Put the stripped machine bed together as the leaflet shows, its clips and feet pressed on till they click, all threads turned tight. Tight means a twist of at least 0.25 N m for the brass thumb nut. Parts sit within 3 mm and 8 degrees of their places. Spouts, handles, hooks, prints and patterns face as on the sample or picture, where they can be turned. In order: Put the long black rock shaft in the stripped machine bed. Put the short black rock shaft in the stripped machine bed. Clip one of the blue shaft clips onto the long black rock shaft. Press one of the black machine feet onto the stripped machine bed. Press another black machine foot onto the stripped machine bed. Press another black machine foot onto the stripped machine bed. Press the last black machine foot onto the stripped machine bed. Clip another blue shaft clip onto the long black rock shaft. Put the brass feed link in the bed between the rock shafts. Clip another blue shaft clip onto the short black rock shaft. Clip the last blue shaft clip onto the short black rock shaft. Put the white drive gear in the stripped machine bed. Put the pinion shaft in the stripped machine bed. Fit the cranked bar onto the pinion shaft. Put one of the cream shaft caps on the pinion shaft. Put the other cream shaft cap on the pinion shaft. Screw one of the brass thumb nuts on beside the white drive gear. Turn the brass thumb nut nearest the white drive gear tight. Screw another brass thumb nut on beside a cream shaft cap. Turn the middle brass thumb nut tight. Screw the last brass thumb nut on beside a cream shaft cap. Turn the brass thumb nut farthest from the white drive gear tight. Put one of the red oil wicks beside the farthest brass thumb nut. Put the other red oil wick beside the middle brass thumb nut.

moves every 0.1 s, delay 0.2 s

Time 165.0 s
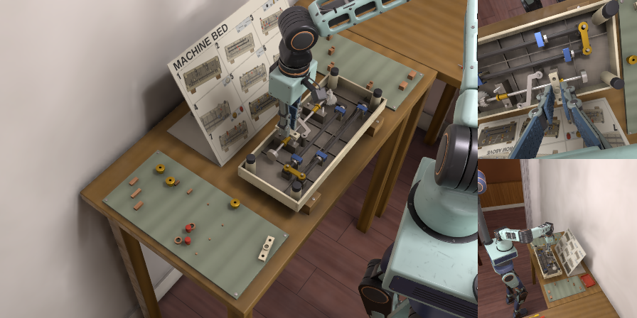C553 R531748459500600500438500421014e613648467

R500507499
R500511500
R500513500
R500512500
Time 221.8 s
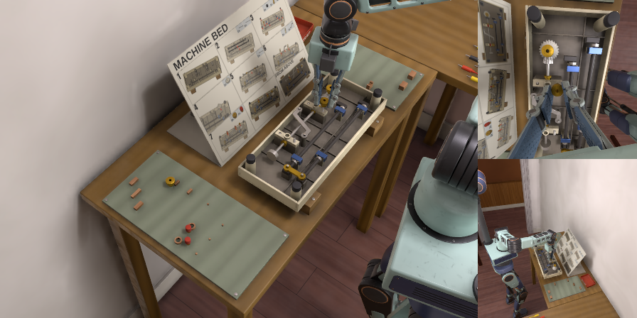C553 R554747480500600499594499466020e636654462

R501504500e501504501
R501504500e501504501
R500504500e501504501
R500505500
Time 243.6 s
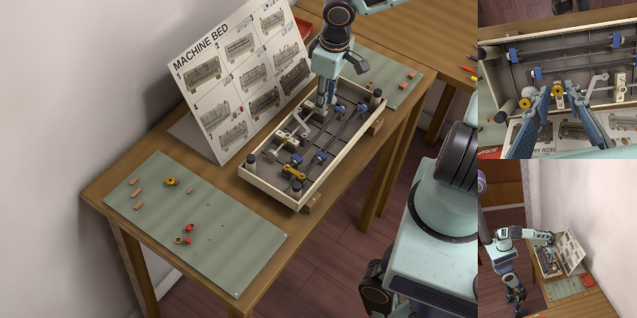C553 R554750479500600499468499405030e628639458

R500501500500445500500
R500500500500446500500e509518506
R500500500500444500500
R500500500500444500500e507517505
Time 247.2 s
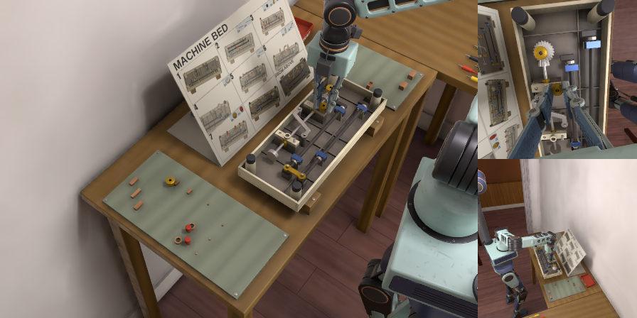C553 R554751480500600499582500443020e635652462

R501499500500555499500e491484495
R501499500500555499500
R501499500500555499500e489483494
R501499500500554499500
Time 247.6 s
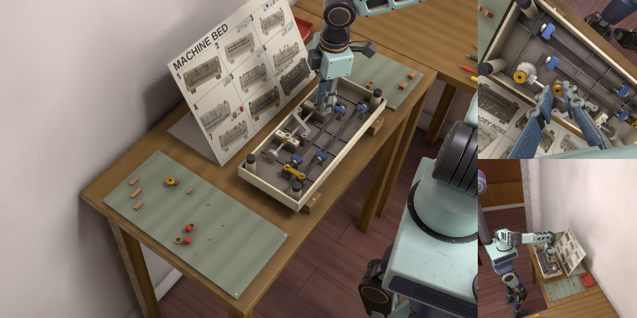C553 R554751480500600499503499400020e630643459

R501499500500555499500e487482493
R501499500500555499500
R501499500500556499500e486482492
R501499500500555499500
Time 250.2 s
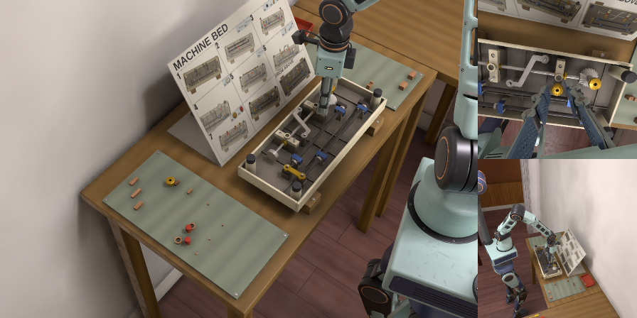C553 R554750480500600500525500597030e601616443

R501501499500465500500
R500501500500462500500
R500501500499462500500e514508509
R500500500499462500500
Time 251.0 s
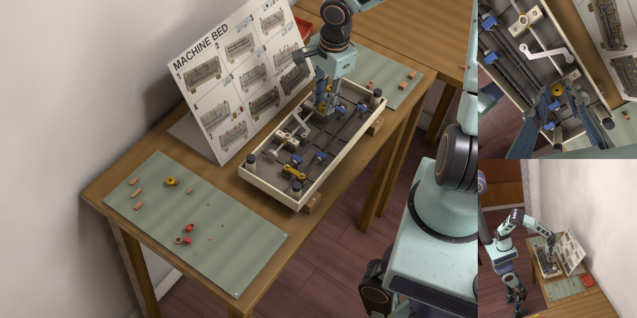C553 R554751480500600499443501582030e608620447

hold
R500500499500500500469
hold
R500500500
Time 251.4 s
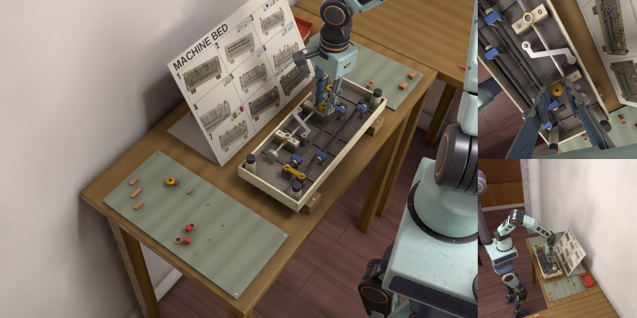C553 R554751480500600499441501581030e609621447

hold
hold
hold
hold
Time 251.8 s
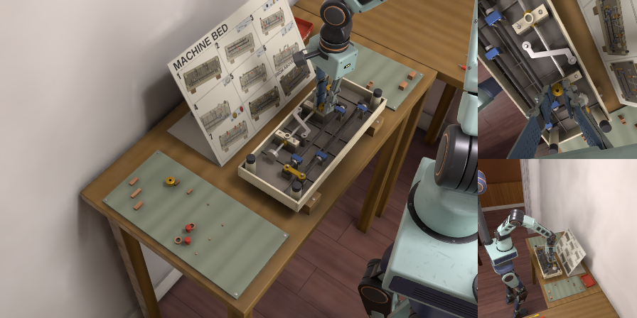C553 R554751480500600499441500581020e609621447

hold
R500500500500509500500
R500500500500525500500
R500500500500536500500e488493495
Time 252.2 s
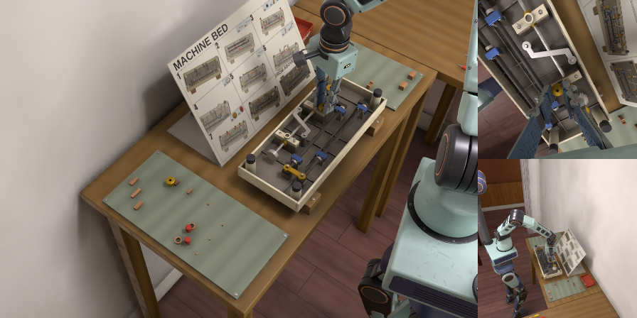C553 R554751480500600499444501583020e608620447

R500500500500539500500
R500500500500541500500
R500500500500540500500
R500500500500531500500
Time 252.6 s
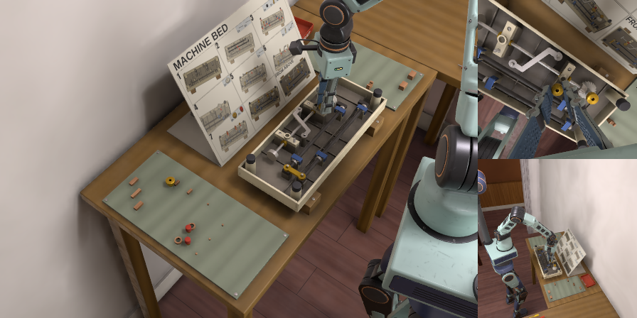C553 R554751480500600499496501600020e602617444

R500500500500516500500
hold
R500500500500502500500
hold
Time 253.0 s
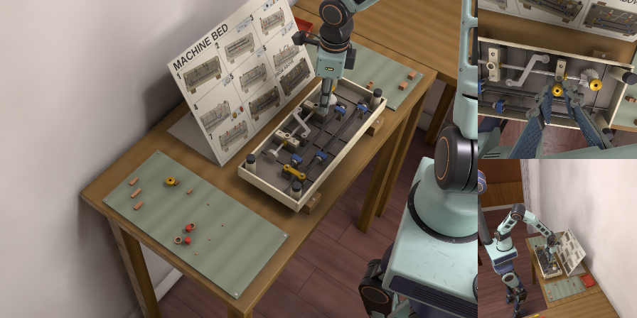C553 R554751480500600499523501597020e599616442

R500500500500501500516
hold
hold
hold
hold
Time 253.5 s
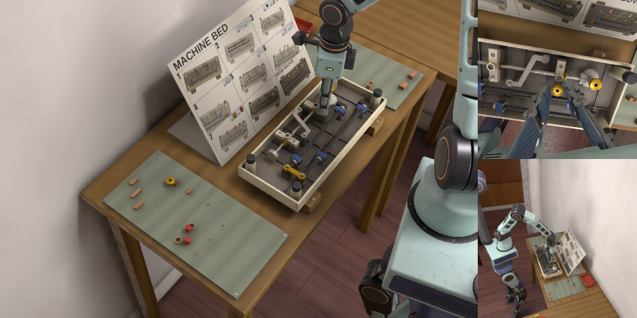C553 R554751480500600499524501597037e599616442

hold
R500500500500489500500
R500500500500470500500
R500500500500456500500e515507507
R500500501500452500500
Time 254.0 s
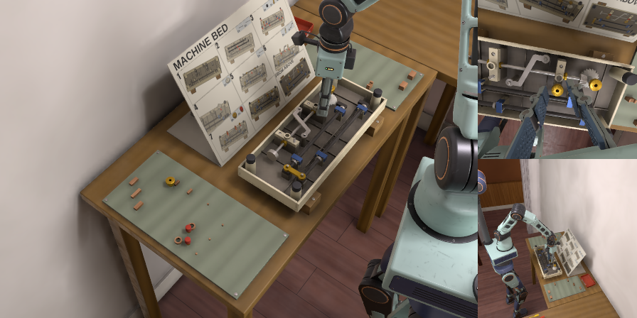C553 R554751480500600499511501599036e600616443

R501500500500451500500e518510509
R500500500500451500500
R500500500500451500500e517511509
R500500500500451500500
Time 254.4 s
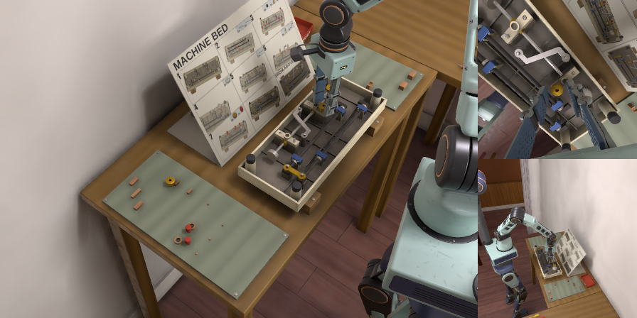C553 R554751480500600499442501581036e608620447

R500500500500451500500e518513510
R500501500500451500500
R500501500499452500500e516515510
R500500500499452500500
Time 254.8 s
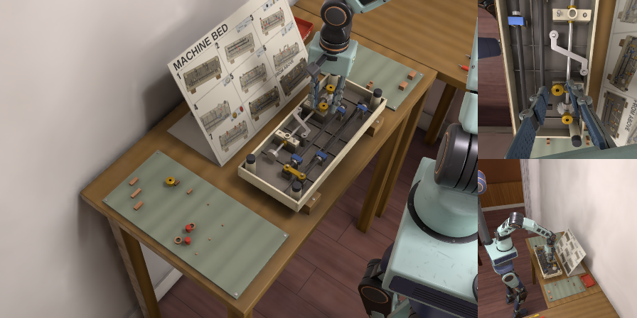C553 R554751480500600500404500529036e614624450

R500497500500463500500e513510505
R500491499500482500500
R495485495500491500500
R485480487500489500500
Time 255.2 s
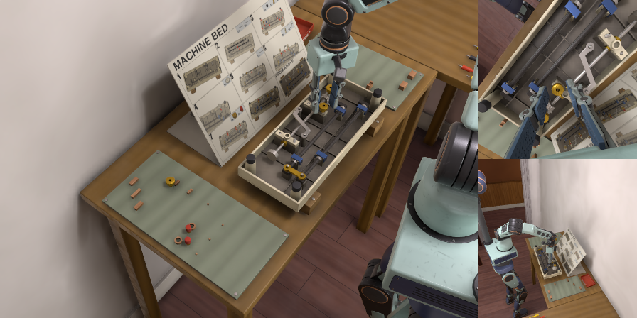C553 R554750480500600499408500460036e621629453

R475483480500486500500
R467489476500484500500e483499504
R463495474500482500500e478504509
R462498475500482500500e474506511
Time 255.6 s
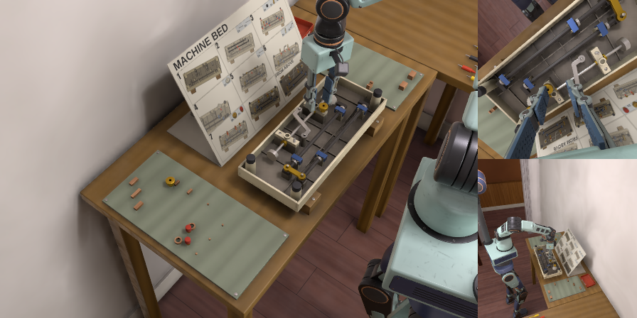C553 R546742473500600500417500444036e616627452

R461500477500482500500e472508512
R460501478500482500500e469510512
R459502479500482500500e468511511
R460503480500483501500e467512510
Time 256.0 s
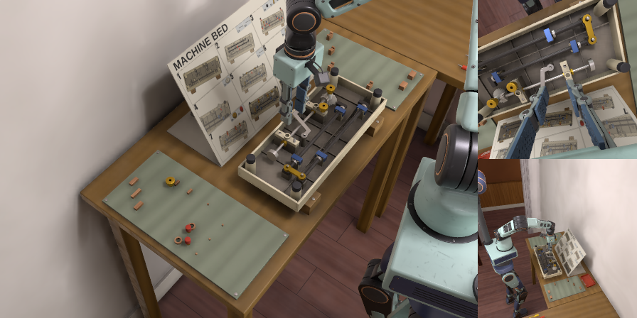C553 R529742462501600500436500423036e603630457

R459504481499483501500e466514509
R459504482500482500500e464515508
R458504483500482500500
R457505483500482501500
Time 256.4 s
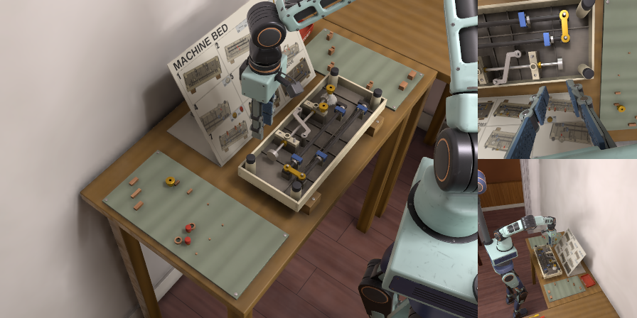C553 R511743454501600500459500409036e588636460

R458507485500483501500
R459507486500483501500e464520500
R458508487500482501500e464523499
R458510488500482501500e463523496
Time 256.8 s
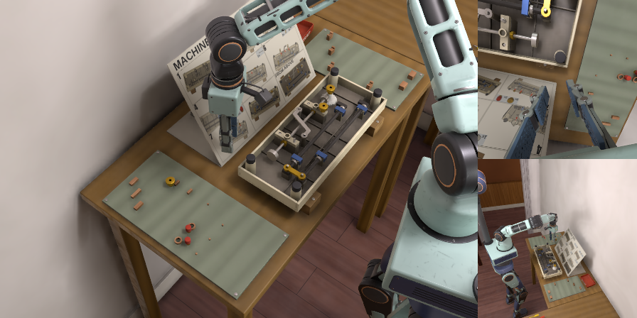C553 R495745447501600500482500402036e574642461

R457513489500482501500e462524493
R459515490500483501500e465525492
R463519492501483501500e467526491
R468524494501484501500
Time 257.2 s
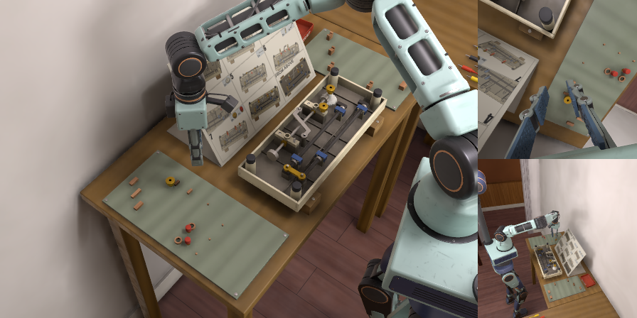C553 R474750441501600499513499401036e553655458

R477524497500487501500
R488519499500491501500
R497512500501495501500
R500507500
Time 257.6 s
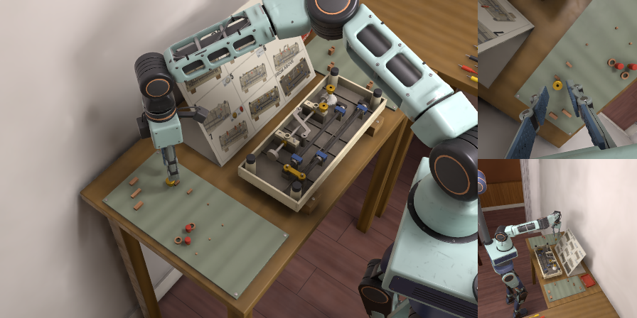C553 R462760438501600499534499406036e543665455

R500503500
hold
hold
hold
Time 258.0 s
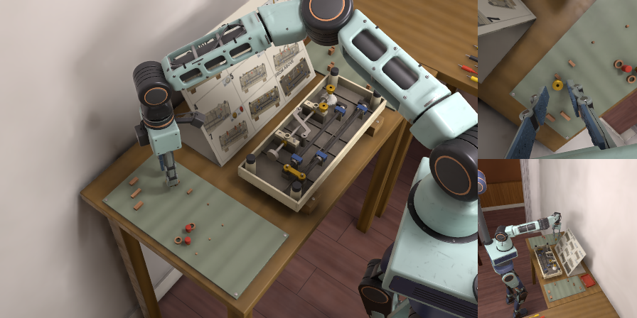C553 R462763438500600500537500407036e543666455

R500504500
R500509500
R500513499
R500513499
R500510500
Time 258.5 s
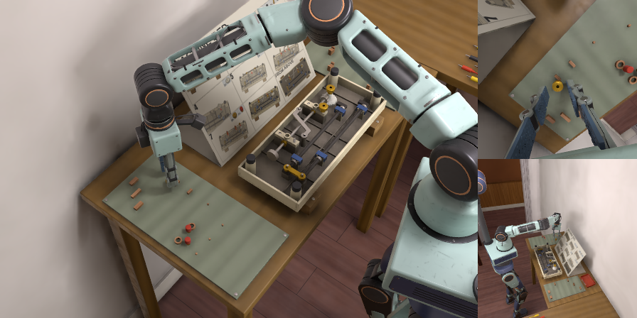C553 R462765438500600500537500407036e543667455

R500506501
R500503500
Re501504502
hold
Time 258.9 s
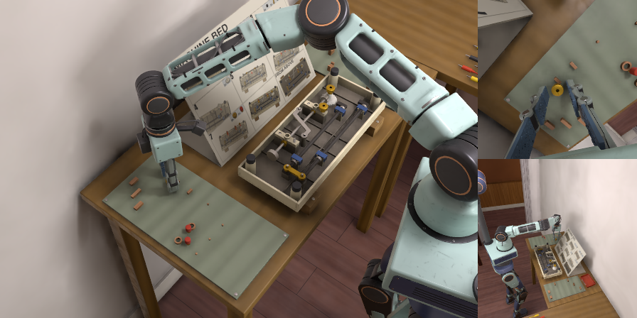C553 R462769438500600500537500407036e542669455

hold
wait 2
R500500500500500500463
hold
hold
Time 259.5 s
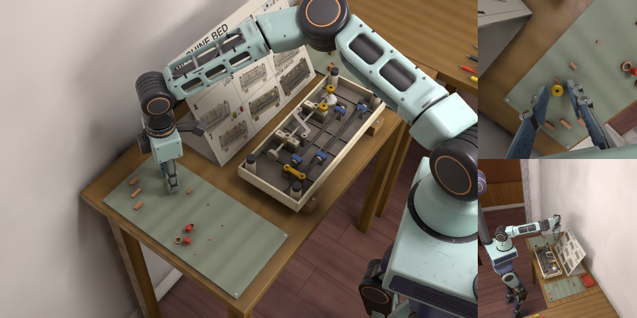C553 R462769438500600500537500407036e542670455

hold
hold
hold
hold
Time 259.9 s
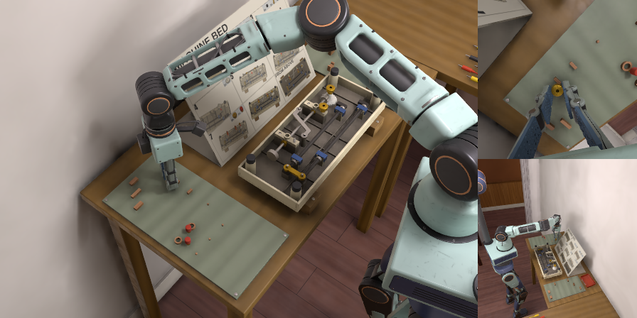C553 R462769438500600500537500407020e542670455

hold
R500497500500499500500
R500490500
R505481501500495500500
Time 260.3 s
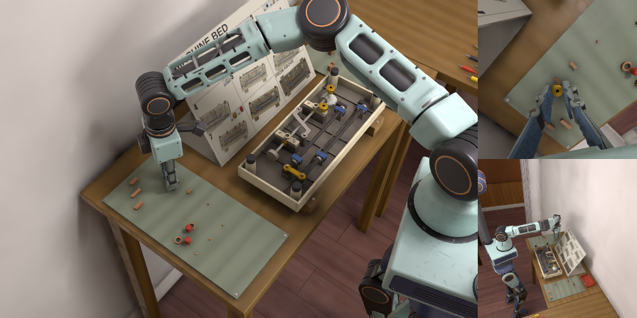C553 R462769438500600500537500407020e542669455

R513471503500489500500
R523466506500485500500
R533468508500483500500e534479515
R539474509499482499500
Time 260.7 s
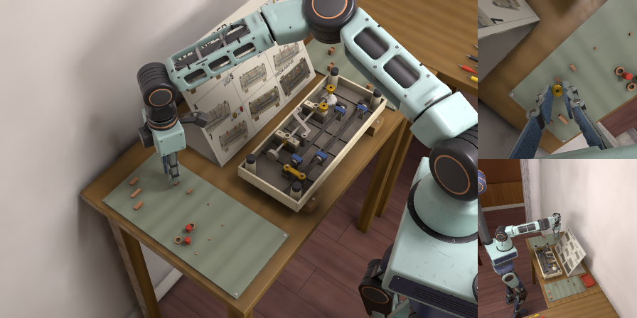C553 R465760439499600500548501412020e549661458

R543478510499481499500
R544482510499481499500
R545484510500481499500e543487511
R546486510500482499500e544490510
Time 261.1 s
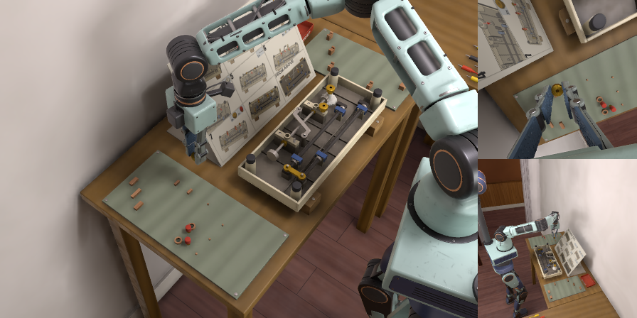C553 R480749443499600500567501426020e563654463

R546488510500482499500e545491507
R546489511500482499500e546493505
R547491511499481499500e548495503
R548493511499481499500e548496500
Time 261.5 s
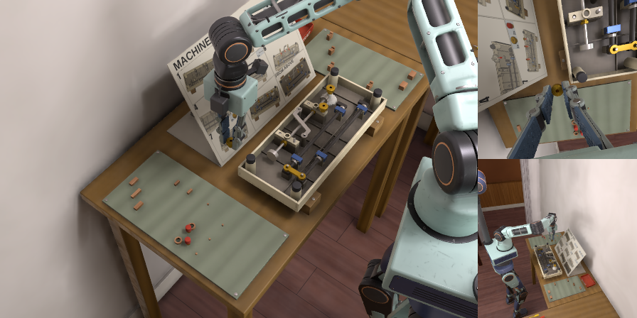C553 R500743447499600500585501448020e583649467

R547496511500482499500e548500499
R545501510500482499500e546504498
R541508510500483499500e540507497
R531513507500487499500e529509498
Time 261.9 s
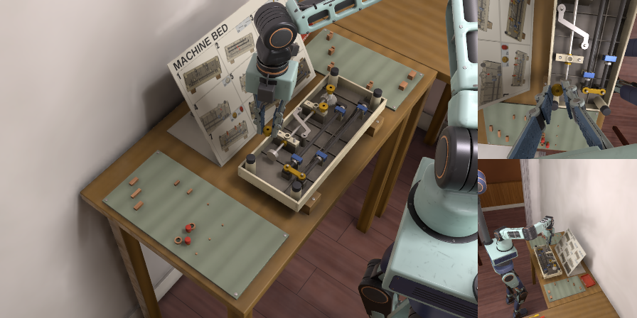C553 R524740453499600500597501477020e610648467

R517514504500491499500
R504511502500495499500
R500508500
R500503500
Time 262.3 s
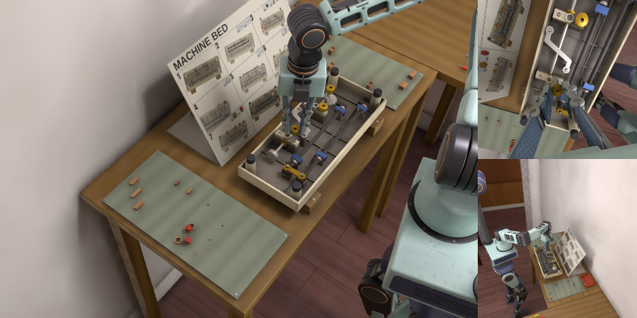C553 R535745456500600500600500495020e618651467

hold
R500500500
hold
hold
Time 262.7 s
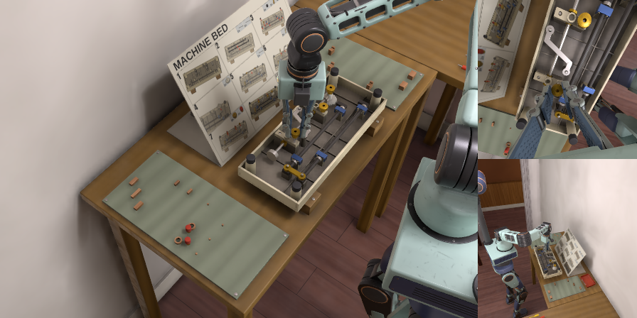C553 R535747455500600500600500496020e618652468

R500502500
R500503500
R500503499
R500503499
R500504500
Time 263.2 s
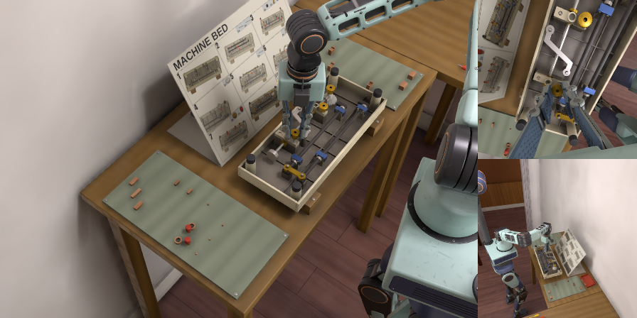C553 R535748455500600500600500496020e618652468

R500505500
R500505500
R500505500500504500500
R500503500500523500500e498497499
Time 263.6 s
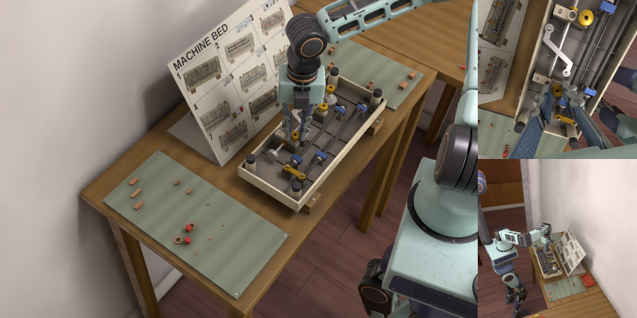C553 R535749455500600499600500496020e617653468

R500501500500543500500
R500501500500553500500e495486495
R500501500500554500500
R500501500500555500500e494485494
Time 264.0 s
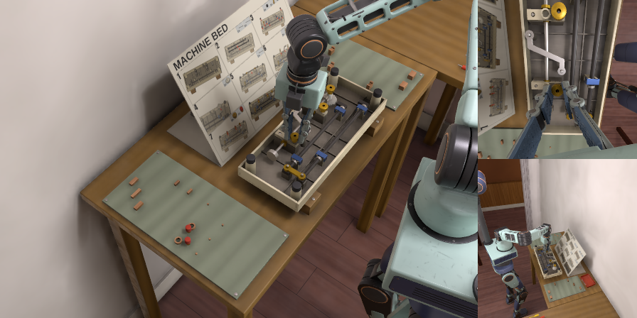C553 R535750455500600500589500454020e616650467

R500501500500554500500
R500501500500555500500e493484492
R500501500500555500500
R500501500500555500500e492483491
